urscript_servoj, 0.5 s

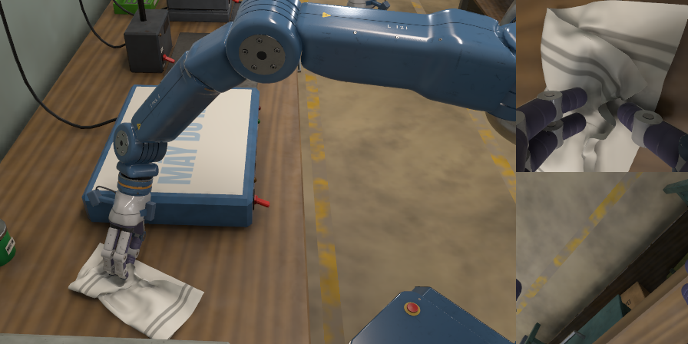R joints 117 0 66 0 -50 -90, 659 -225 942, 0 0 -100, 0 100 0, 126, tips 0 -75 146, 12 74 147, -12 74 147. L joints 103 38 61 -51 -44 124, 503 629 826, -17 41 -90, 48 -76 -44, 24, tips 0 21 145, 12 -20 147, -12 -20 147. Torso joints 781. Camera -88 850 1549, 55 -52 -65, -68 -73 1
servoj([2.0455, 0.0001, 1.1518, -0.0001, -0.8785, -1.5708]) # right
rq_move(0) # right
set_thumb([0.000, -0.075, 0.146]) # right
set_index([0.012, 0.074, 0.147]) # right
set_middle([-0.012, 0.074, 0.147]) # right
servoj([1.7942, 0.6586, 1.0623, -0.8945, -0.7614, 2.1598]) # left
rq_move(206) # left
set_thumb([0.000, 0.021, 0.145]) # left
set_index([0.012, -0.020, 0.147]) # left
set_middle([-0.012, -0.020, 0.147]) # left
set_torso([0.781])

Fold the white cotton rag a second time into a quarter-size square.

servoj([2.0438, -0.0005, 1.1486, -0.0001, -0.8802, -1.5703]) # right
servoj([1.9615, 0.7866, 1.1853, -1.0006, -0.7205, 1.8596]) # left
rq_move(121) # left
set_thumb([0.000, 0.043, 0.146]) # left
set_index([0.012, -0.041, 0.147]) # left
set_middle([-0.012, -0.041, 0.147]) # left
